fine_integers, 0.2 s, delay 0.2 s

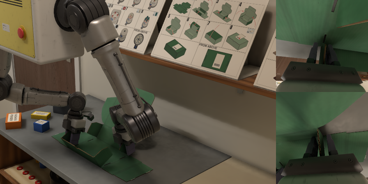R 322 -96 35, 22 0 -98, -1 -100 0, 28. L 199 127 32, -22 0 -98, -1 -100 0, 26. Base. Camera -735 -1294 855, 64 69 -34, 74 -68 1
32189,-9621,3466,-31181,94,-3495,2826,19928,12697,3233,31204,-144,-3473,2639,0,0,0

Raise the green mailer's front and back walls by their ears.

31423,-9831,2669,-31303,64,-3034,2826,19990,12724,2593,31288,-134,-3011,2824,-2,12,0
